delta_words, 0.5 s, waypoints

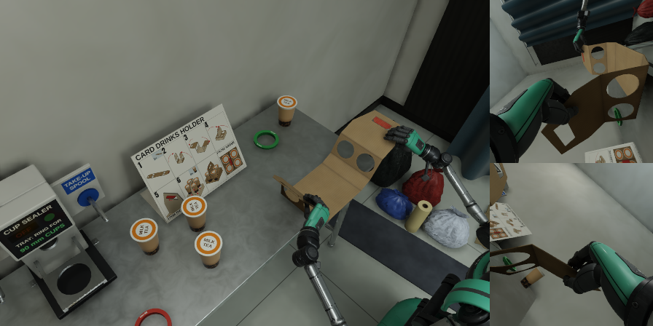R 592 1075 1053, -76 29 59, -44 -89 -12, 9, tips 15 31 124, 21 56 126, 4 55 126, -12 56 122, -28 58 109. L 220 1031 706, -30 30 90, -87 31 -39, 0, tips 18 -44 123, 20 -56 126, 4 -50 125, -12 -46 120, -27 -50 109. Base. Camera 1233, 1 76 65, 100 -1 0

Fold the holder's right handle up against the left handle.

R right 0 close 9t500508500i500495500m500495500r500495500l501495500 L right 0 tipaway 0t490473485i499525487m500506497r500500500l500500500 B500500500
